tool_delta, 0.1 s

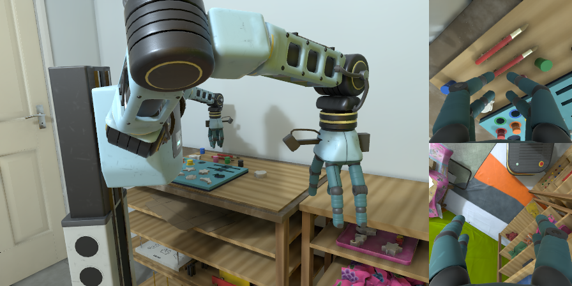R 202 240 545, 0 100 0, -2 0 100, 112, tips 19 -66 131, 19 66 131, -19 66 131, -19 -66 131. L -8 368 1595, -1 100 0, 28 0 -96, 19, tips 18 17 131, 19 -17 131, -19 -17 131, -19 17 131. Base. Camera 452, -1 22 98, 100 4 0

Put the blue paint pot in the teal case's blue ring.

R504501498500500500500i500500500m500500500r500500500 L497498500500500500501t500500500i500500500m500500500r500500500 B463528483
